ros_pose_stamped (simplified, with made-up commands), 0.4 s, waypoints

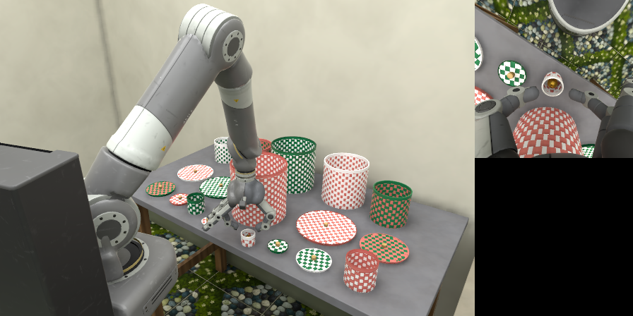R 511 -115 58, 0 -1 -100, -21 98 -1, 52, tips 0 -38 161, 30 125 157, 0 37 163, -30 125 157. Base. Camera -372 -455 718, 84 35 -41, 37 -93 -3
pose: {position: {x: 0.5107, y: -0.1149, z: 0.0577}, orientation: {x: 0.103, y: -0.995, z: 0.004, w: 0.001}}
gripper: {position: 0.0523}
thumb: {thumb_x: 0.0000, thumb_y: -0.0384, thumb_z: 0.1611}
index: {index_x: 0.0303, index_y: 0.1248, index_z: 0.1569}
middle: {middle_x: 0.0000, middle_y: 0.0372, middle_z: 0.1632}
ring: {ring_x: -0.0303, ring_y: 0.1248, ring_z: 0.1569}
base: {forward: 0.0000, left: 0.0000, turn_left: 0.000}

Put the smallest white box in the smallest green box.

pose: {position: {x: 0.5108, y: -0.1148, z: 0.0395}, orientation: {x: 0.103, y: -0.995, z: 0.005, w: 0.001}}
gripper: {position: 0.0522}
thumb: {thumb_x: 0.0000, thumb_y: -0.0386, thumb_z: 0.1611}
index: {index_x: 0.0303, index_y: 0.1244, index_z: 0.1572}
middle: {middle_x: 0.0000, middle_y: 0.0368, middle_z: 0.1631}
ring: {ring_x: -0.0303, ring_y: 0.1244, ring_z: 0.1572}
